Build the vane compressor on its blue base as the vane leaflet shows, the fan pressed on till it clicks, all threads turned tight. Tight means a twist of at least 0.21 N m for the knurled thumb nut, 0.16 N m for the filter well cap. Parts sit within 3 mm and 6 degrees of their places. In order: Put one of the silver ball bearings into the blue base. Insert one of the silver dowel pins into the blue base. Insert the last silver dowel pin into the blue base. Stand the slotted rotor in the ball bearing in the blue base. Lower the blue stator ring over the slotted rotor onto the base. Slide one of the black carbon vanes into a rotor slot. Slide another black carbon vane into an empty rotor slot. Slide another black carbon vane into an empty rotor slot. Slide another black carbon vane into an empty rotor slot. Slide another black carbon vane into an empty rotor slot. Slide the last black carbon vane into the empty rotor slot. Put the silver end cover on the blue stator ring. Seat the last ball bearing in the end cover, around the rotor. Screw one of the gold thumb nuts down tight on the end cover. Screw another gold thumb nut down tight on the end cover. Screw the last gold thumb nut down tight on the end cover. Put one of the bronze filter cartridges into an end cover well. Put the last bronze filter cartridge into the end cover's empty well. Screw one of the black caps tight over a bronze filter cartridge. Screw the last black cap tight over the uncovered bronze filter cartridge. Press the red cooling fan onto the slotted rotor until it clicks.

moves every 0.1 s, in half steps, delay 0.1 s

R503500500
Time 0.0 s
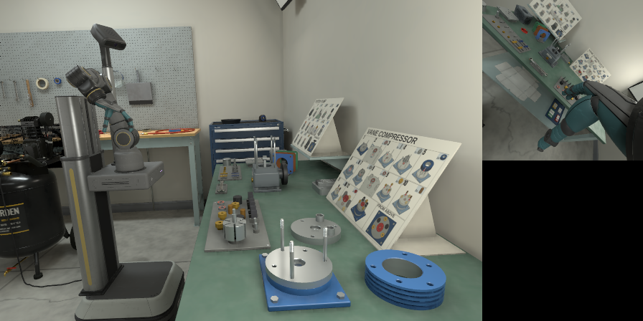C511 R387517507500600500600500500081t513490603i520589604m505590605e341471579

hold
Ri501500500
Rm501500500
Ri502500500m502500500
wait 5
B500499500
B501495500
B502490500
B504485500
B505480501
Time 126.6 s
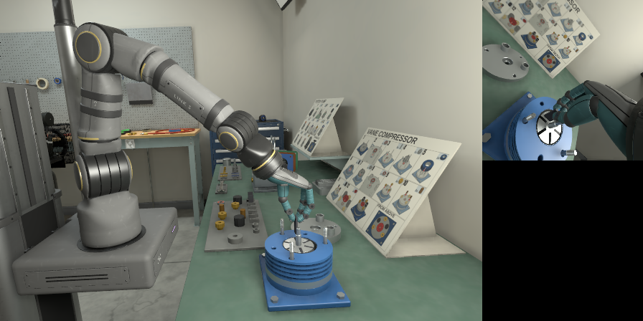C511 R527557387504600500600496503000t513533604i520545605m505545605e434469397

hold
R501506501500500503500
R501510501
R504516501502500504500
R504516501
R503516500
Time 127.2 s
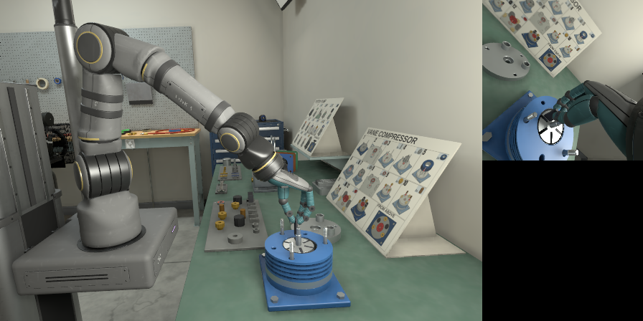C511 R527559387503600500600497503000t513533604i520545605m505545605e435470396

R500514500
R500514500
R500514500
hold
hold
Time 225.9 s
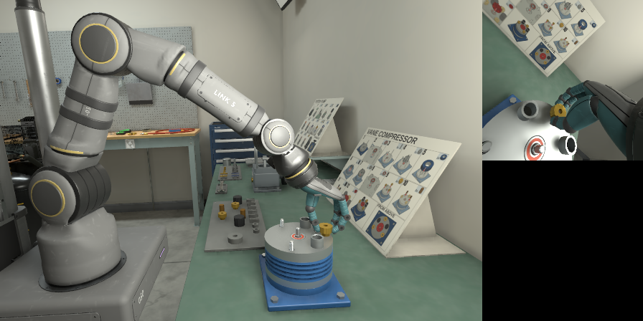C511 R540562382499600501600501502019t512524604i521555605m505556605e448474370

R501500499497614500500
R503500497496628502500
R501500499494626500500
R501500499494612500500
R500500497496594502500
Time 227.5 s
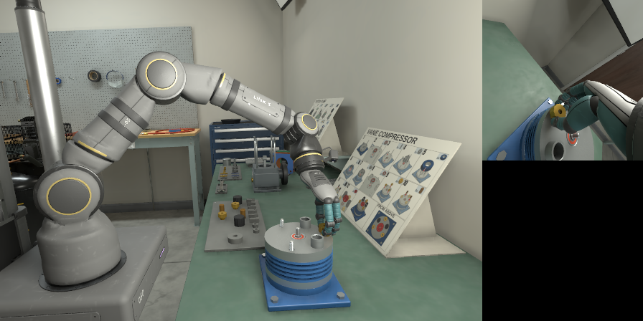C511 R541562382501600501512501401019t510523604i521554605m504555605e463486391

R499500499499540501500t510533484
hold
R497500497500510503500
Rt513533485i496484494
hold
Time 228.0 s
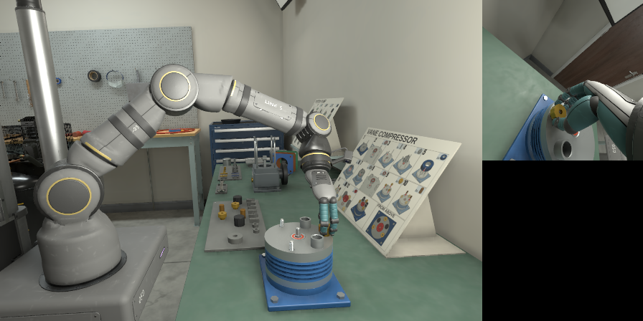C511 R541562382501600500487501401018t508524604i522554605m504555605e468491393

hold
Rt507518494i497492497m501492497
Rt499500500i500499500m500499500
Rt500499500i500501500m500501500
R499500499t500499500i500502500m499502500
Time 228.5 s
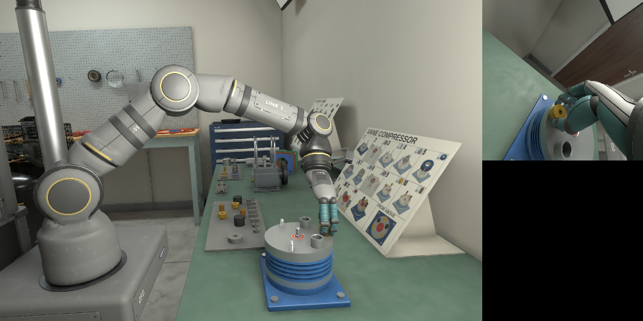C511 R541562382501600501486501401020t508522604i522554605m505555605e468492393

Rt501500500i500502500m500503500
Rt500499500i500503500m500503500
Rt502492500i500509500m500508500
Rt504491500i499508500m501507500
Rt504494500i498506500m501505500
Rt503498500m501503500
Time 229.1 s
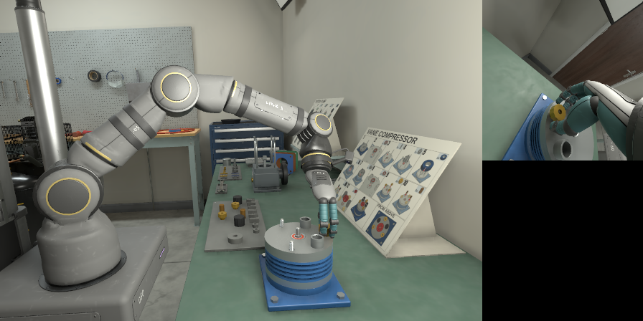C511 R541562382500600500485500401031t509517604i522561605m504561605e468492393

Rt501501500m501503500
Rt501501500
hold
Rm500502501
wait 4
R498500496
hold
hold
Rm499501500
R500500497
hold
hold
R499474504500492500500
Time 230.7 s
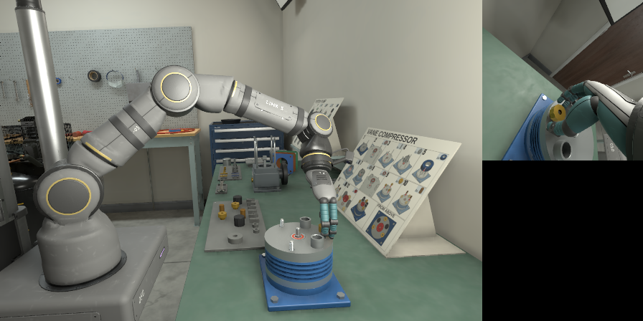C511 R541562382500600500486500401038t513514604i520565605m505564605e468492393

R496452516500480500500
R490446543501450499500m500501500
R483460570501420499500
R480478591500396500500m500499500
R477490600500388500500
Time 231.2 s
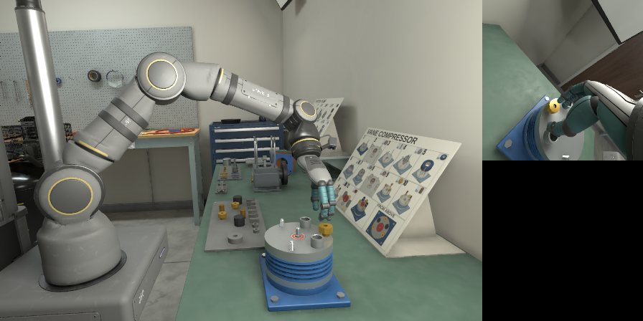C511 R539555387500600501509501400039t513514604i520565605m505566606e462486393

R478496601500386500500m500499500
R478498601500386500500
R478498601500386500500
R477500600500386500500
R474500597503386500500
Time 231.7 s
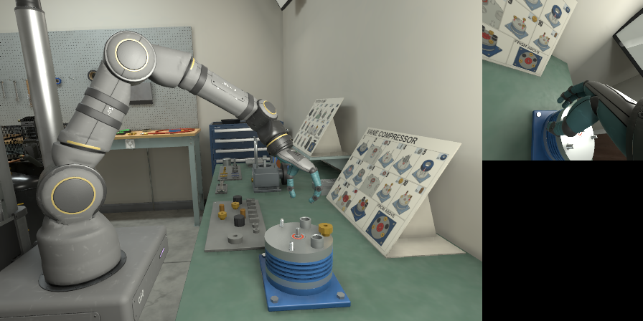C511 R534553411500600500583500445038t513514604i520565605m505565606e448476390

R471500594503386500500
R466498591503386500500
R461498587500386500500
R453498582501386501500
R448498578501386501500
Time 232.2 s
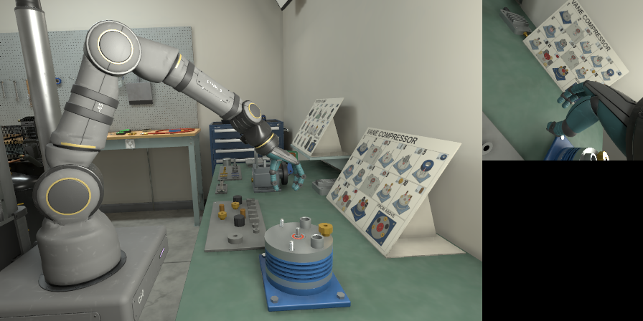C511 R527554430499600499597501524038t513514604i520565605m505565606e443473384

R440498572503386500500e534508447
R434498570503386500500
R425496564504386501500
R418494560506384503500
R408494556504384504500
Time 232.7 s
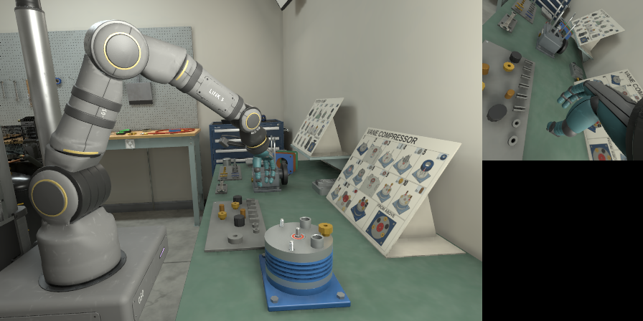C511 R513554445501600498549502587038t513514604i520565605m505565606e449474375

R402496551504384504500
R397506548503386503500
R396520545503388503500
R405544539502398504500
R419566533500414503500
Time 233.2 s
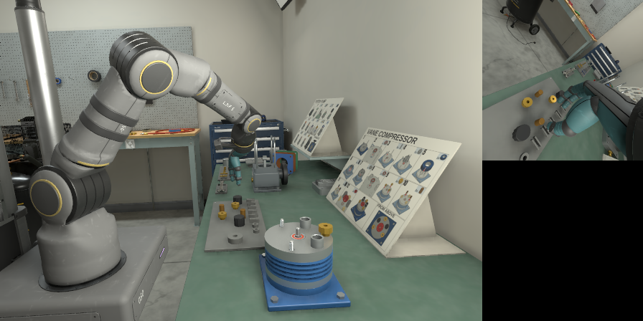C511 R492556456501600499469501595038t513514604i520565605m505565606e462482369

R441586524500436503500
R461594515501458501500
R479590508500476503500
R489576503
R496550502500496500500
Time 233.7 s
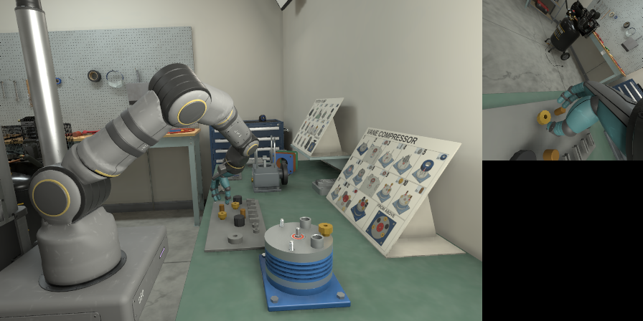C511 R482573460500600500435500576038t513514604i520565605m505565606e474494375

R499524499
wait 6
R501498499
hold
hold
R500510500
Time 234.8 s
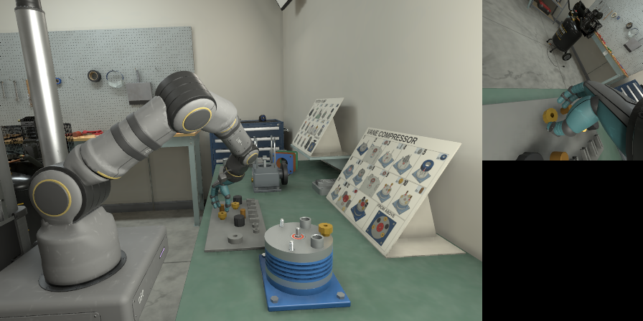C511 R482578461500600500435500576038t513514604i520565605m505565606e476497377

R501524501
R501532501
R501532499
R500520497
R500510497
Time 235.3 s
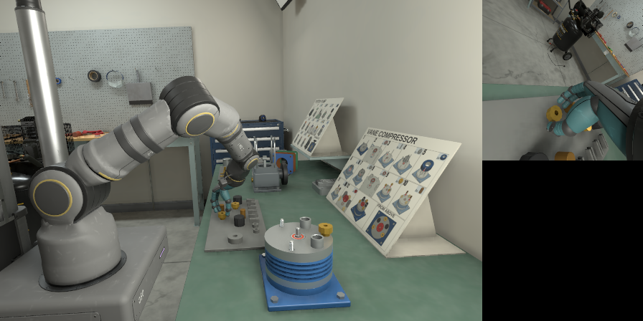C511 R482583461500600500435500576038t513514604i520565605m505565606e477500378

hold
hold
Rt500503500i500497500m500497500
Rt500505500i500495500m500495500
Ri500495500m500495500
Rt500504500i500495500m500495500
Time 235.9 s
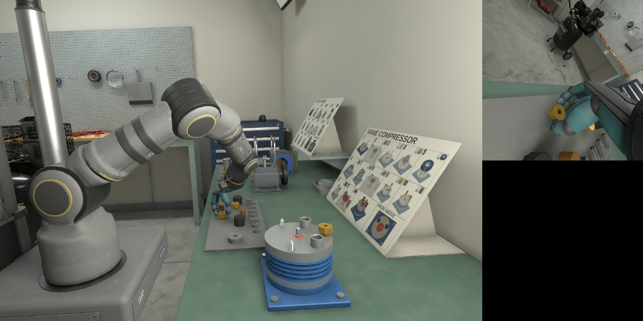C511 R482584461500600500435500576032t513517604i520561605m505561606e478500378

Rt500504500i500495500m500495500
Rt500504500i500495500m500495500
Rt500504500i500495500m500494500
Rt500500499i500499500m500499500
Rt500506498i499497499m500497498
Rt501513497i499495498m500495497
